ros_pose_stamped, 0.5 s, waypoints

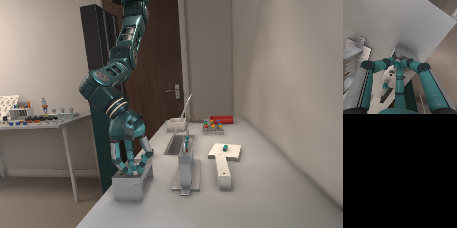R 224 -493 85, 3 0 -100, -100 -2 -3, 9, tips 0 -21 152, 8 5 151, -7 4 151. Base. Camera 460 -938 317, -25 95 -18, 97 24 -7
pose: {position: {x: 0.2240, y: -0.4933, z: 0.0850}, orientation: {x: -0.713, y: 0.701, z: -0.011, w: 0.011}}
gripper: {position: 0.0092}
thumb: {thumb_x: 0.0000, thumb_y: -0.0213, thumb_z: 0.1520}
index: {index_x: 0.0078, index_y: 0.0045, index_z: 0.1514}
middle: {middle_x: -0.0073, middle_y: 0.0042, middle_z: 0.1511}
base: {forward: 0.0000, left: 0.0000, turn_left: 0.000}

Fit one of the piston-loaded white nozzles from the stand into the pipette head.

pose: {position: {x: 0.2311, y: -0.4827, z: 0.1836}, orientation: {x: -0.713, y: 0.701, z: -0.012, w: 0.011}}
gripper: {position: 0.0000}
thumb: {thumb_x: 0.0000, thumb_y: -0.0125, thumb_z: 0.1482}
index: {index_x: -0.0017, index_y: 0.0000, index_z: 0.1458}
middle: {middle_x: 0.0020, middle_y: -0.0008, middle_z: 0.1461}
base: {forward: -0.0001, left: 0.0000, turn_left: 0.000}
